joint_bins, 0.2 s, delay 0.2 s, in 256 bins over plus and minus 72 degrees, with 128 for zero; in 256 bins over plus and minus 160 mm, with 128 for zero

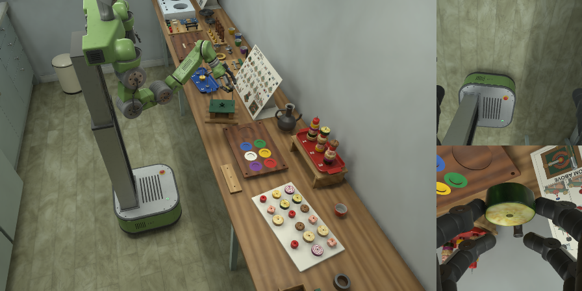R joints -20 -14 93 48 19 -126 -9, 583 -129 1121, 51 -27 -82, 47 88 0, 41, tips 18 -28 146, 18 29 147, -18 21 145, -18 -22 145. L joints 89 28 64 12 133 131 -130, 95 750 1008, 0 0 -100, 100 10 0, 126, tips 18 74 147, 18 -74 147, -18 -74 147, -18 74 147. Torso joints 743. Base. Camera 117 -1519 2141, 19 68 -71, 96 -27 0

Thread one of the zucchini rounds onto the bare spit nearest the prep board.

128 128 128 128 128 128 128 52 128 128 128 128 128 128 128 128 128 128 128 128 128 128 128 128 128 128 128 255 128 128 128 128 128 128 128 128 128 128 128 128 128 128 157 128
